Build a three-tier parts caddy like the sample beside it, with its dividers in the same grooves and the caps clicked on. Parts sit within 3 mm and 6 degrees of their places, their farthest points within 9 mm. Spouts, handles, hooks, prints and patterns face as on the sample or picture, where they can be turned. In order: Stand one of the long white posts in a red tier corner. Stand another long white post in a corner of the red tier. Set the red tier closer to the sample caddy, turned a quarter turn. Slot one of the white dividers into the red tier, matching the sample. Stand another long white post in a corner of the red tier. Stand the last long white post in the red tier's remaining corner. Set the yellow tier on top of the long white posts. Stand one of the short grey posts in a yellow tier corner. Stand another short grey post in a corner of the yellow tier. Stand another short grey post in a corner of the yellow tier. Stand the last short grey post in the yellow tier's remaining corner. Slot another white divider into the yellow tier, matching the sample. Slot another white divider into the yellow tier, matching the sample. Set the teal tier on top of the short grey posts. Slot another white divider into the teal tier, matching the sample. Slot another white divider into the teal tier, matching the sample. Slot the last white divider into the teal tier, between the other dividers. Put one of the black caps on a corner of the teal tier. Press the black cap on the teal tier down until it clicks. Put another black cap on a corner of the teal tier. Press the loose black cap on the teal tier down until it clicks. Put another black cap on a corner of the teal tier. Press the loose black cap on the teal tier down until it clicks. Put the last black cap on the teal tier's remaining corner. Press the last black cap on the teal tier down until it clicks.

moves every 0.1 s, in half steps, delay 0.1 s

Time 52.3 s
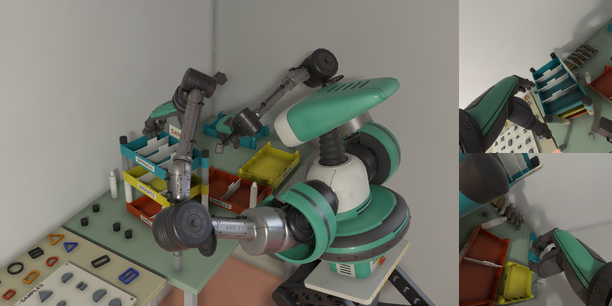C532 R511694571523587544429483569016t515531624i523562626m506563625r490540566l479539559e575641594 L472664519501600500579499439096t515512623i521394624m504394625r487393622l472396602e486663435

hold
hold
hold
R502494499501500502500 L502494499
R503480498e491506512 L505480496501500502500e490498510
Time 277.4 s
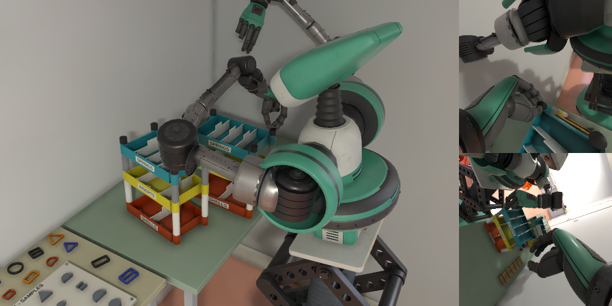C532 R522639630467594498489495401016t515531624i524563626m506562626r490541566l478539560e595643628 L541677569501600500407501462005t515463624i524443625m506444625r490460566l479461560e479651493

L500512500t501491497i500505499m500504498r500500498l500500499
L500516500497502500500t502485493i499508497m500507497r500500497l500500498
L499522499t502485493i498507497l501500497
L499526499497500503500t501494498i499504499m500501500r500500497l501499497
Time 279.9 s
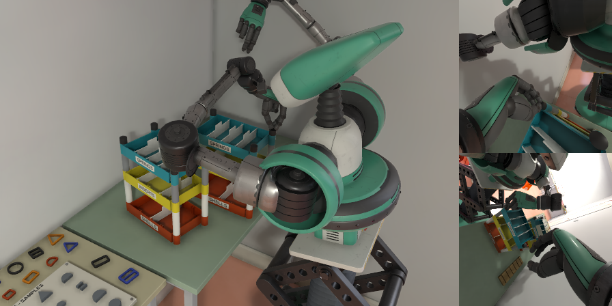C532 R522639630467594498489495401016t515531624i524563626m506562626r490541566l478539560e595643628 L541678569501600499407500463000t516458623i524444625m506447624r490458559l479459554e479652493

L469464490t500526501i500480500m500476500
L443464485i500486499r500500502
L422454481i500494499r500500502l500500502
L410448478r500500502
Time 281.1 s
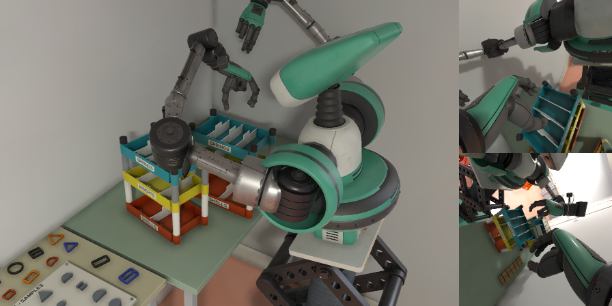C532 R522639630467594498489495401016t515531624i524563626m506562626r490541566l478539560e595643628 L515658563501600500407501463060t515491625i524416625m507416625r490459566l479461560e476645484

hold
L503502500
hold
hold
L500500500
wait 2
Rt500495500i500505500m500505500
Rt500489500i500510500m500511500
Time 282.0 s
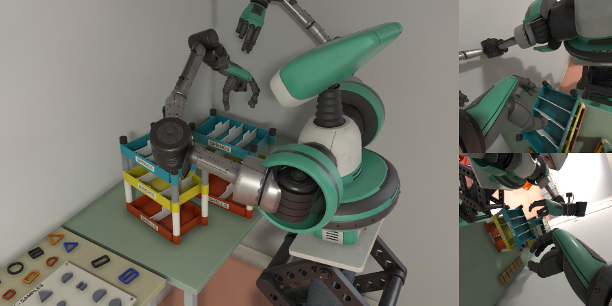C532 R522639630467594498489495401016t515531624i524563626m506562626r490541566l478539560e595643628 L515659563501600500407501463060t515491625i524416625m507416625r490459566l479461560e476645484

Rt500485500i500515500m500515500
Rt500483500i500517500m500517500
Rt500487500m500513500
hold
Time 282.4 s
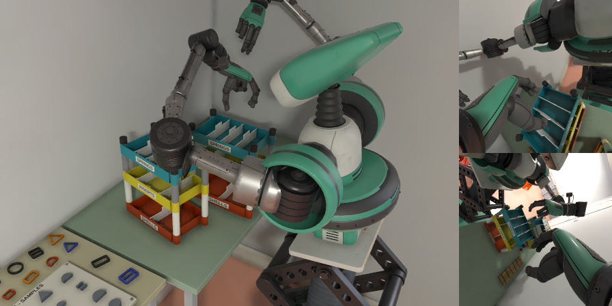C532 R522639630467594498489495401052t515514625i524581626m507580626r490541566l478539560e595643628 L515659563501600500407501463060t515491625i524416625m507416625r490459566l479461560e476645484

hold
hold
hold
hold
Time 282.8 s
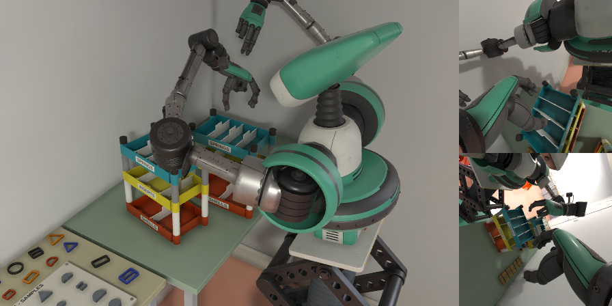C532 R522639630467594498489495401061t515509625i524584626m507585626r490541566l478539560e595643628 L515659563501600500407501463060t515491625i524416625m507416625r490459566l479461560e476645484

hold
hold
hold
hold
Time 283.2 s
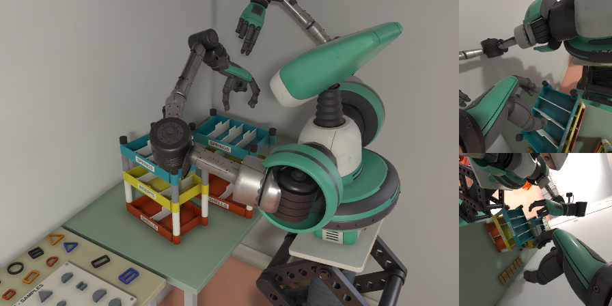C532 R522639630467594498489495401061t515509625i524584626m507585626r490541566l478539560e595643628 L515659563501600500407501463060t515491625i524416625m507416625r490459566l479461560e476645484

hold
hold
hold
hold
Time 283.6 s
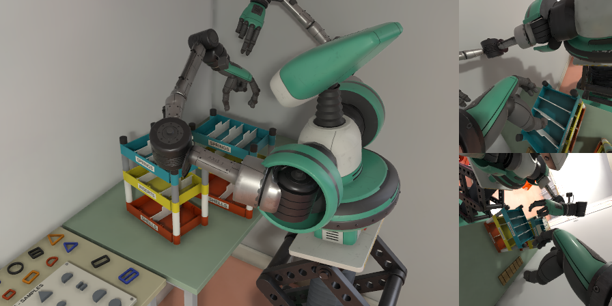C532 R522639630467594498489495401061t515509625i524584626m507585626r490541566l478539560e595643628 L515659563501600500407501463060t515491625i524416625m507416625r490459566l479461560e476645484

done
